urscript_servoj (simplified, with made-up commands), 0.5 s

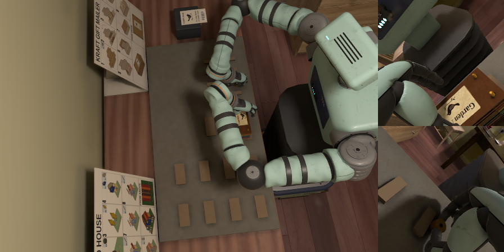R joints 67 60 -64 116 149 -121 -69, 350 -198 17, 6 0 -100, -100 0 -6, 6, tips 15 26 90, 15 51 92, 6 38 52. L joints 93 25 -71 89 -99 119 46, 363 -26 100, -1 2 -100, 100 1 -1, 70, tips 13 2 104, 18 -80 105, 3 -81 105. Torso joints 193. Base. Camera 561 431 1248, 1 -36 -93, -99 11 -5
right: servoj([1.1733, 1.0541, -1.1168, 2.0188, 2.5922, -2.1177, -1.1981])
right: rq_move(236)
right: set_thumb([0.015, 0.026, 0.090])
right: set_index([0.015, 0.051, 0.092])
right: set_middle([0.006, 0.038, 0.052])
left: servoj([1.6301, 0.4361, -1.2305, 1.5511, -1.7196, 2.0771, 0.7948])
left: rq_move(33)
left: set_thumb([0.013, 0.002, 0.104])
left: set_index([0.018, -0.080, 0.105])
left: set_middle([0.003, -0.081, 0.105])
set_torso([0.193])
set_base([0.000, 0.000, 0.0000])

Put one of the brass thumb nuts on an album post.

right: servoj([1.3643, 1.0201, -1.1363, 2.0200, 2.7510, -2.1055, -1.0724])
right: rq_move(255)
right: set_thumb([0.015, 0.031, 0.088])
right: set_index([0.016, 0.046, 0.089])
left: servoj([1.4881, 0.6619, -1.0713, 1.7264, -1.7137, 2.0027, 1.0734])
left: rq_move(30)
left: set_thumb([0.013, 0.003, 0.104])
left: set_index([0.018, -0.081, 0.105])
set_torso([0.192])
set_base([0.000, 0.000, 0.0003])
